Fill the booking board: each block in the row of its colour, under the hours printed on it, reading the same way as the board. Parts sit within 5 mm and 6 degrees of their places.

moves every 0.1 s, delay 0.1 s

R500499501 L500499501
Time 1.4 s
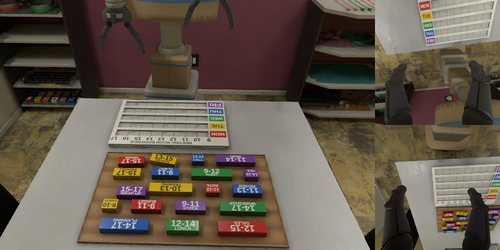C538 R441603486500600500599500489126t500426646i500574647e399515517 L515580486500600500401500511126t500575646i500426647e561498514

R500502501e499511496 L500502502e500508495
R500509502e495529492 L499509502e502522489
R499517502e494542490 L499516501e502534486
R499521501e496543492 L500520501e501539486
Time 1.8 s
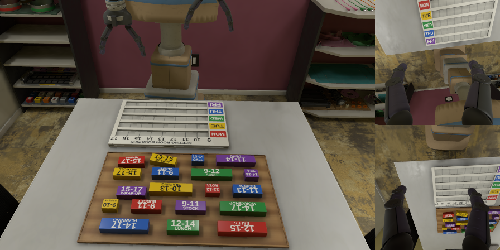C538 R441609486500600500599500489126t500426646i500574647e397525514 L515586486500600500401500511126t500575646i500426647e563506511

R499518501e499531496 L500518501e500534490
R500510502e501516499 L500511502e499520495
R500502502
hold
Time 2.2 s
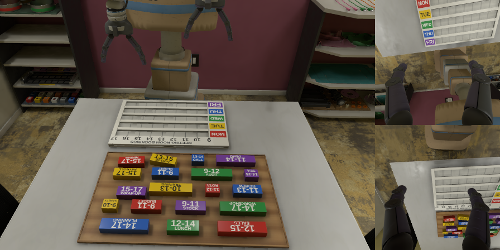C538 R441613486500600500599500489126t500426646i500574647e397534513 L515590486500600500401500511126t500575646i500426647e563515508

hold
hold
L500499501
B501500501
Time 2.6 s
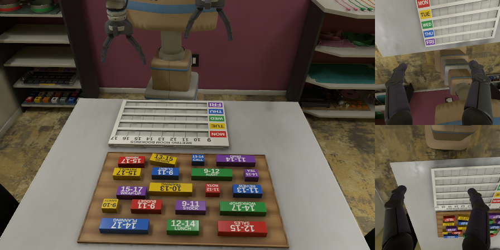C538 R441613486500600500599500489126t500426646i500574647e397534513 L515590486500600500401500511126t500575646i500426647e563515508

B503499507
B506499517
B510498527
R500499501 B515498537
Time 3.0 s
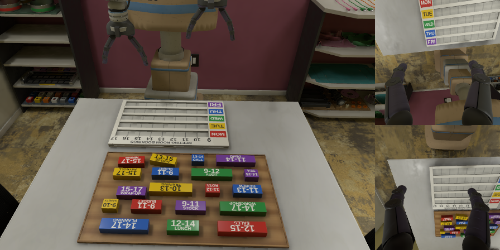C538 R445613482500600500600500494126t500426646i500574647e400534507 L519590485500600500400500506126t500575646i500426647e566515510

B518497545
B521497553
B524497561
B527497567
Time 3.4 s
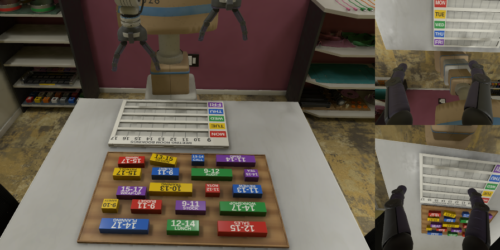C538 R459613469500600500600500510126t500426646i500574647e411534486 L532590484500600500400500490126t500575646i500426647e574515516

L500499501 B528496572
B530496577
B530496577
B532496579
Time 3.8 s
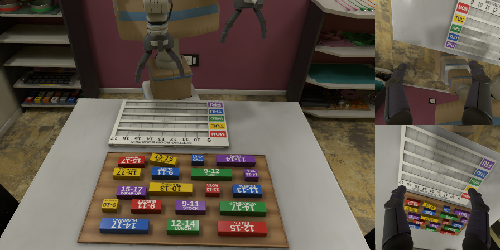C538 R482613454500600500595500532126t500426646i500574647e431534461 L550590485500600500405500468126t500575646i500426647e584515526

B532496580
B531496580
B530497575
B528497571
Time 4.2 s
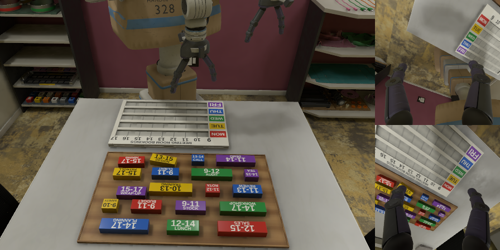C538 R510613445500600500584500554126t500426646i500574647e459534440 L568590492500600500416500446126t500575646i500426647e591515540

B527496568
B524496560
B522497555
B517498545
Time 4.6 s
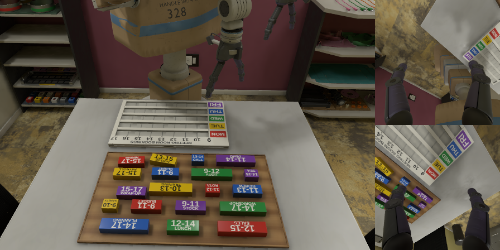C538 R535613443500600500571500570126t500426646i500574647e484534428 L582590500500600500429500430126t500575646i500426647e595515551

B514498536
B511498528
B507499517
B503500507
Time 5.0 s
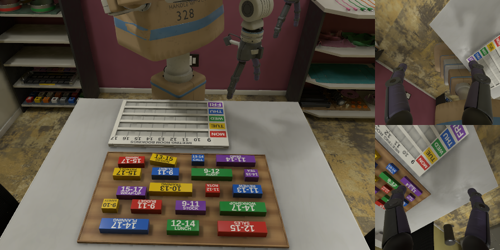C538 R543613444500600500566500575126t500426646i500574647e496534424 L587590504500600500434500425126t500575646i500426647e596515557

hold
hold
R494501492500498500500t500510500i500490500e495497497 L502499509e501498507
R489503483500496500500t500512500i500488500e489493492 L505499517e502494517
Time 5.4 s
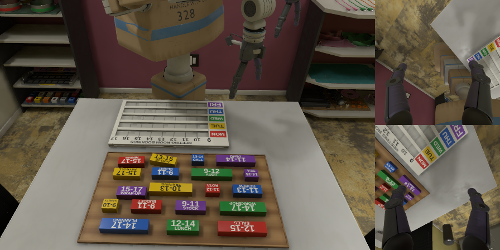C538 R543613443499600500565500576126t500428646i500571647e495533423 L587590506500600500434500425126t500575646i500426647e596515559

R485504475500493500500t500511500i500489500e482491488 L505499521e501493521
R481506468500491500500t500508499i500490499e478490487 L505499522e500493521
R477508463500491500500t500506500i500489500e476492485 L505498521e499493520
R475509460500490499500t500505500i500489500e475499484 L505498519e499494518
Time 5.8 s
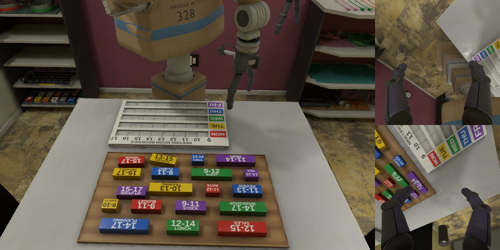C538 R534617427500600500554500584096t500442646i500554647e486529417 L590590516500600500434500425126t500575646i500426647e596511569

R475511458500489500500t500506500i500488500 L503499512e499497510
R475511459500489500500t500507500i500489500 L500499504
R475513458499489500500t500508500i500489500
R475514459499490500500t500508500i500488500
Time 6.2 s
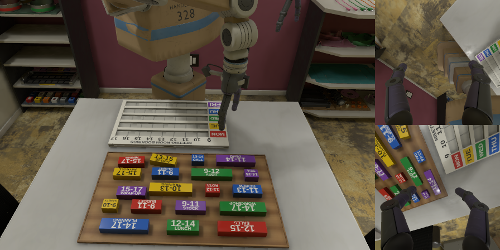C538 R524623408500600500539500592074t500451646i500541647e475531410 L591590518500600500434500425126t500575646i500426647e596510572

R476514460499490500500t500508500i500488500
R476515460499489500500t500508500i500488500
R475516459499489500500t500508500i500495500e487516491
R476517459500489500500t500511500i500495500e488520491
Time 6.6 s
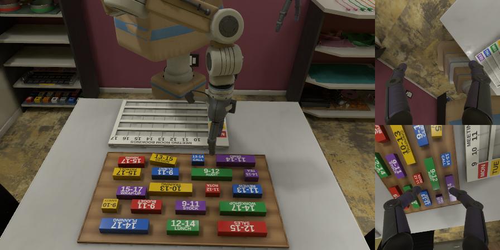C538 R515629392500600500526500597054t500459646i500530647e467537405 L591590518500600500434500425126t500575646i500426647e596510572

R476519459500489500500t500512500e491523492
R477519461499489500500t500503500i500493499e497521495
R477518462499490500500t500512497i500478494e499522495
R479516466499491499500t500505499i500494499e503522499
